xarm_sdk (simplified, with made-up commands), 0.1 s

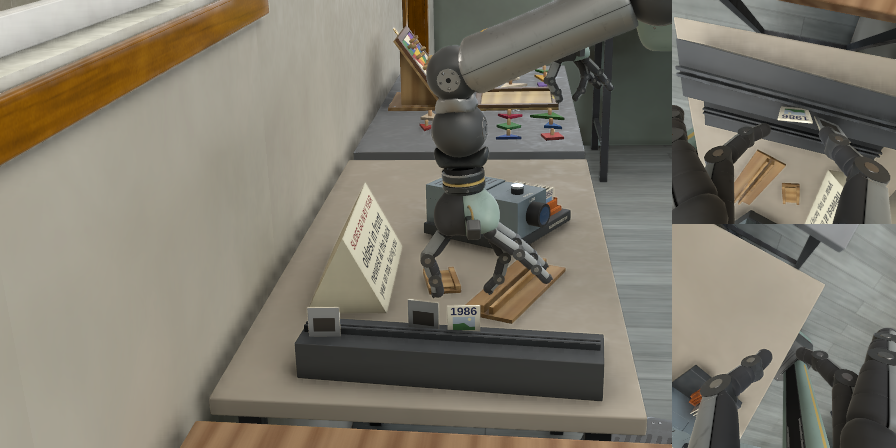R 350 -410 192, 0 0 -100, -72 -70 0, 27, tips 0 -23 145, 23 99 132, 0 21 147, -23 103 129. L 257 624 141, -6 -2 -100, 93 35 -7, 57, tips 0 51 145, 23 -103 128, 0 -23 146, -23 -103 128. Base. Camera -138 1845 702, 42 -84 -34, -90 -43 -6
right.set_servo_cartesian([349.8, -410.4, 192.5, -179.9, -0.1, -45.7])
right.set_gripper_position(180)
right.move_thumb(0.0, -22.9, 144.7)
right.move_index(23.0, 99.2, 132.2)
right.move_middle(0.0, 21.4, 146.8)
right.move_ring(-23.0, 102.7, 128.9)
left.set_servo_cartesian([256.6, 623.7, 140.9, -176.1, -0.1, 110.6])
left.set_gripper_position(381)
left.move_thumb(0.0, 51.0, 144.8)
left.move_index(23.0, -103.4, 128.0)
left.move_middle(0.0, -23.3, 146.1)
left.move_ring(-23.0, -103.5, 128.0)
base.move(0.0, 0.0, 0.0)

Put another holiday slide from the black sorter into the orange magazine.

right.set_servo_cartesian([349.8, -410.2, 192.5, -179.8, -0.1, -45.7])
right.set_gripper_position(183)
right.move_thumb(0.0, -23.0, 144.6)
right.move_index(23.0, 101.8, 129.8)
right.move_middle(0.0, 21.3, 146.8)
left.set_servo_cartesian([255.5, 624.3, 132.1, -176.1, -0.1, 110.6])
left.move_thumb(0.0, 50.4, 144.9)
left.move_index(23.0, -103.9, 127.9)
left.move_middle(0.0, -23.7, 146.2)
left.move_ring(-23.0, -103.5, 127.9)
